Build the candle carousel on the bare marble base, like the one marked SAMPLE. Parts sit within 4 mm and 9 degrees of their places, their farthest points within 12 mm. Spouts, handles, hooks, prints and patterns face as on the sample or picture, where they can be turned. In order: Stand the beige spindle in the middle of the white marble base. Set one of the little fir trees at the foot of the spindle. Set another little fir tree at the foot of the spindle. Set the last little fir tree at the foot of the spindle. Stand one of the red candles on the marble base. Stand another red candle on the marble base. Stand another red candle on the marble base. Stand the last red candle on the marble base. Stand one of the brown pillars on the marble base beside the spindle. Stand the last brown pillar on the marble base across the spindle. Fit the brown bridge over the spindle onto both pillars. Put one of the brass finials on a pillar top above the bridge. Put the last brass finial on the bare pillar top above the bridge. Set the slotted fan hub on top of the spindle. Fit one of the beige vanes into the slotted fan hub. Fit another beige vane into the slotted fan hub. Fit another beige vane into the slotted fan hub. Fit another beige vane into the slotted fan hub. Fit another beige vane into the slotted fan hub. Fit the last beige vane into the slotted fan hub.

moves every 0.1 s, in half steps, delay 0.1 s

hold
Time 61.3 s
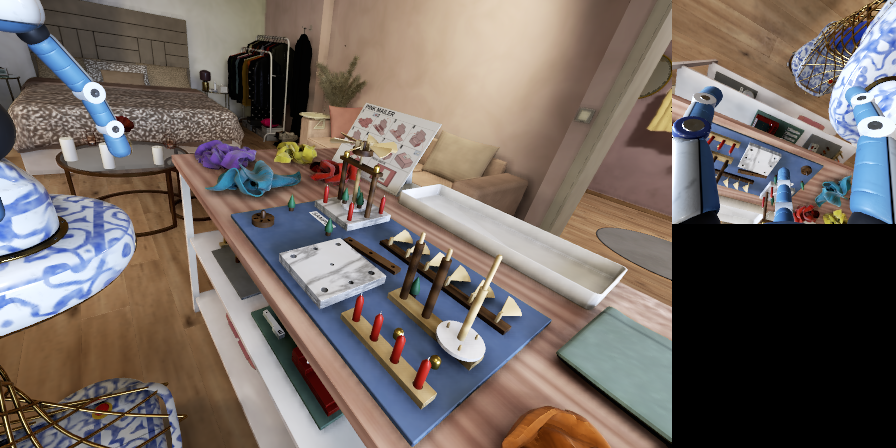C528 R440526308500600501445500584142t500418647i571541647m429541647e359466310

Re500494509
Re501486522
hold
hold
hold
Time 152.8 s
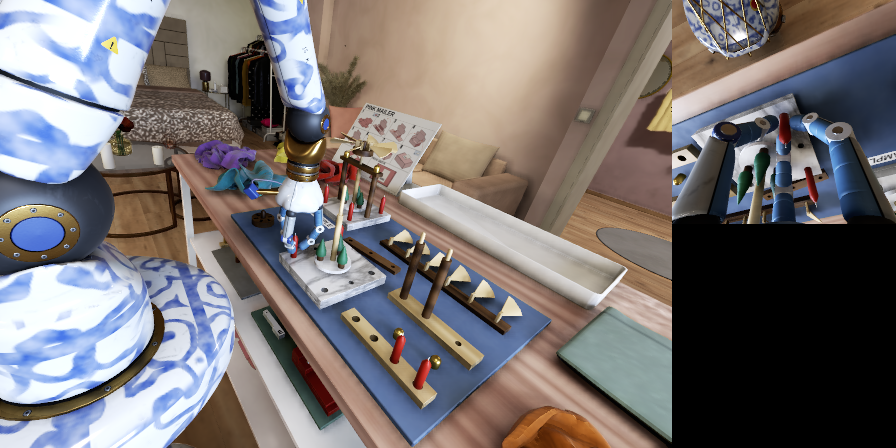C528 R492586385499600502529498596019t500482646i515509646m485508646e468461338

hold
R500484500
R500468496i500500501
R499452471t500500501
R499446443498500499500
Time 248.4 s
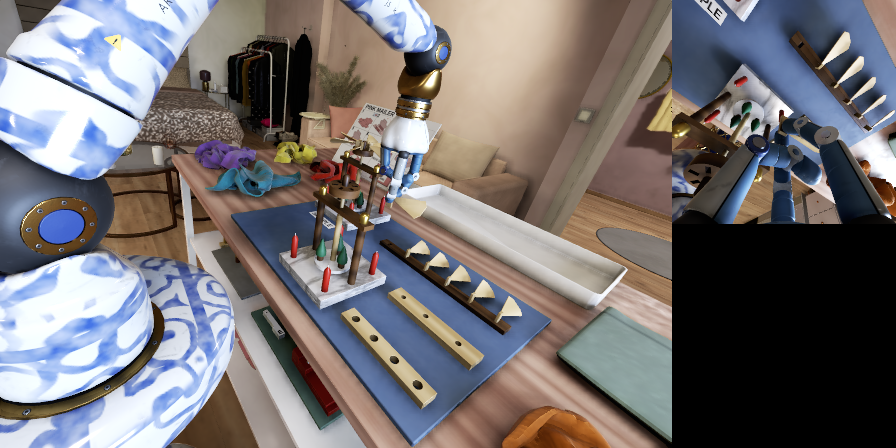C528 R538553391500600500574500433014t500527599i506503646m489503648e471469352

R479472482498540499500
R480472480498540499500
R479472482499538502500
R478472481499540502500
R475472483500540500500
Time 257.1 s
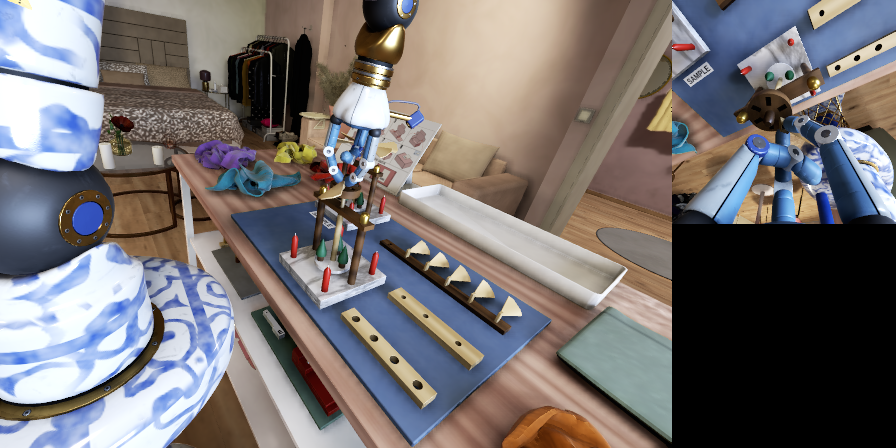C528 R512543377493600504460501409014t500527599i508503647m491503648e451455334

R497504501488502493500
R494506504481504488500t500501502
R494508504487504490500
R497512501498502495500t500500499
R499512497503500497500
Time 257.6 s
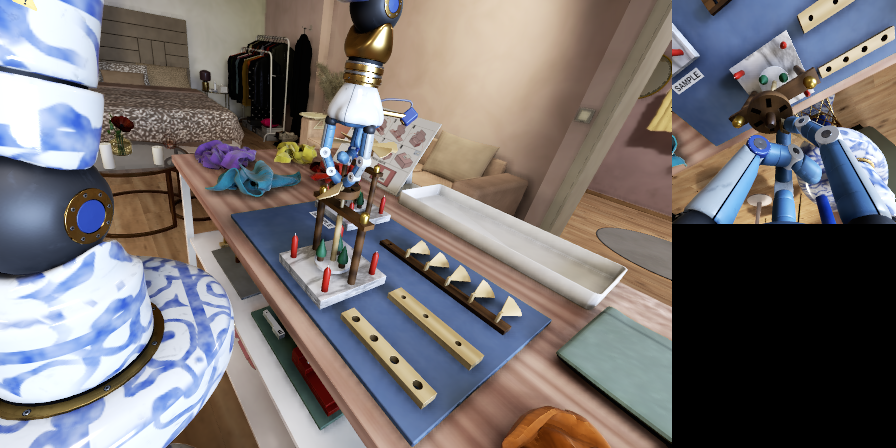C528 R512544378498600495458495410015t500528601i508504647m492504647e450456336

R500510500
R499506502497502503500m513499494
R500504504491502505500
R502498505486502507500
R502494505484502506500
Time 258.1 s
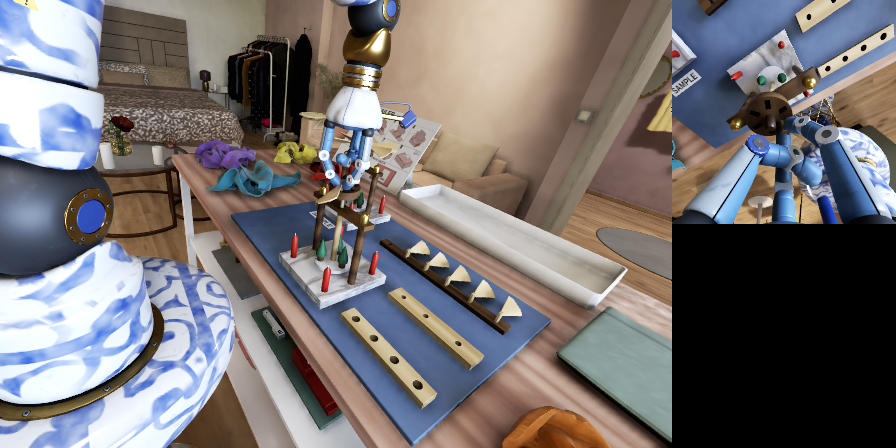C528 R512545377498600494457494410014t500527599i508504647m492504647e450456337

R502496505489502504500
hold
R499498497
hold
R500498500
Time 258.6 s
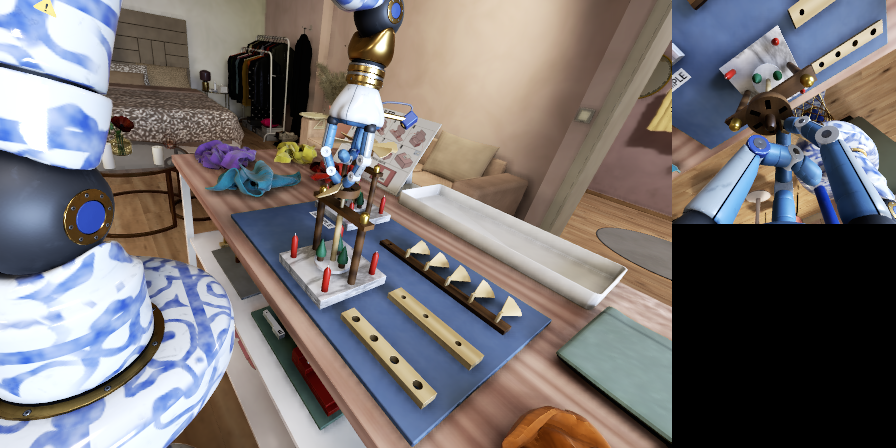C528 R512544378495599486456485411014t500527599i508504647m491504647e451458342

Rt500500499i505503500m495503500
hold
Rt500500501i506503500m495503500
Ri506503499m494503499
Ri506503500m496503500
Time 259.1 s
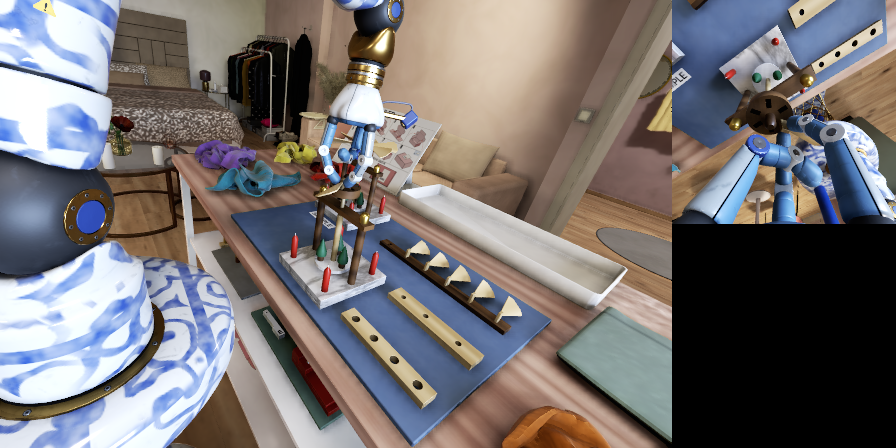C528 R512544378495599487456486411021t500527598i512506647m487507647e451458342

Rt500501502i504502500
hold
Rt500501502i500501500
Rt500500502
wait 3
R500486500
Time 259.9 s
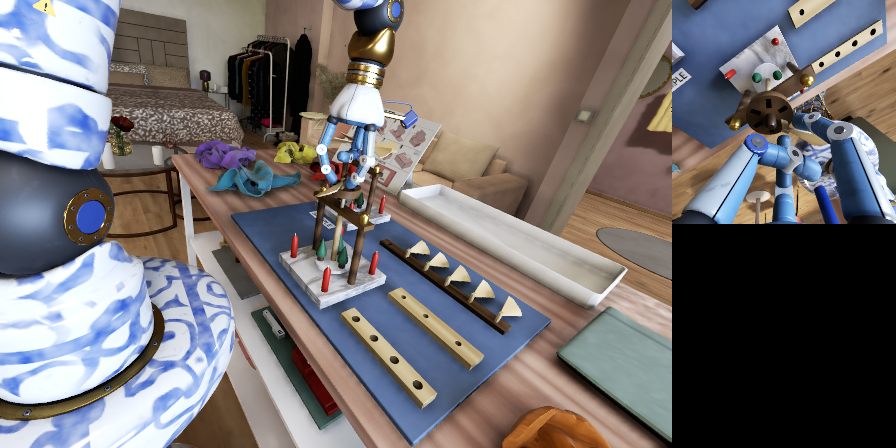C528 R512544378495599487456486411028t500528603i516510647m484509647e451458342

R503474499500498500500
R514472497501486503500
R527480499502474505500
R538492499504466506500
R541504500505462504500
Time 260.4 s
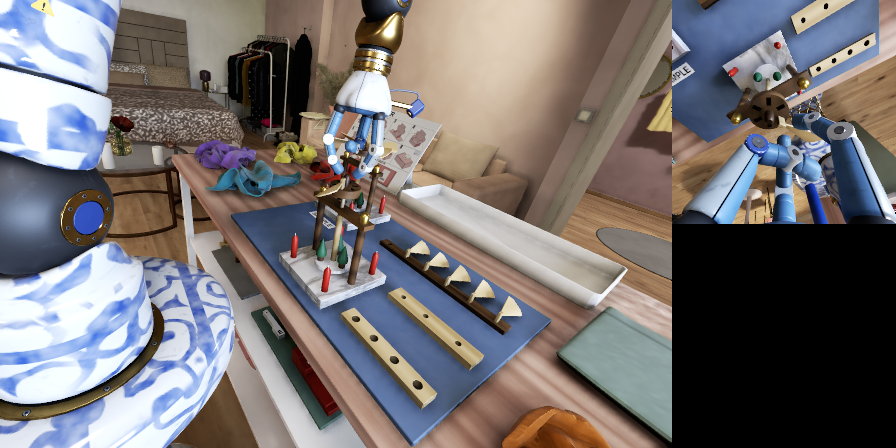C528 R515539378494599487465486407028t500528603i516510647m484509647e452458342

R540510502505460504500
R540514504505460504500
R539516506506462502500
R536518507506462502500
R534518508505460504500
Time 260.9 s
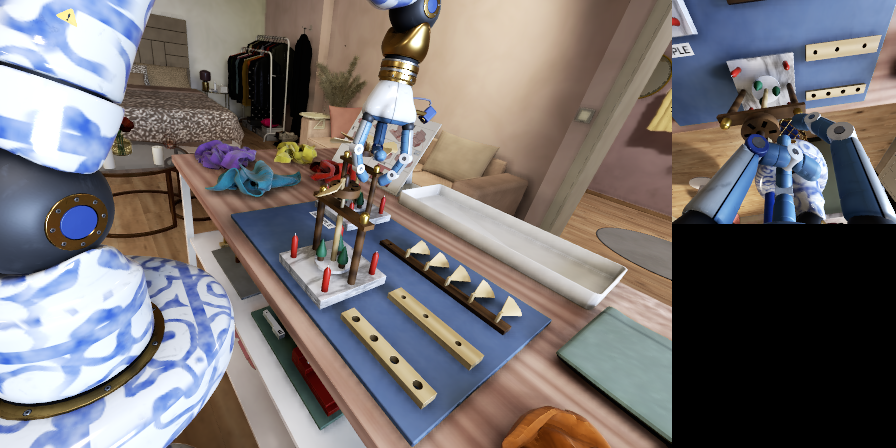C528 R525542379495599489501489401028t500528603i516510647m484509647e459462346

R533518510505460504500
R531520509506462502500
R529518508506462502500
R528518510506460502500
R529520513506460502500
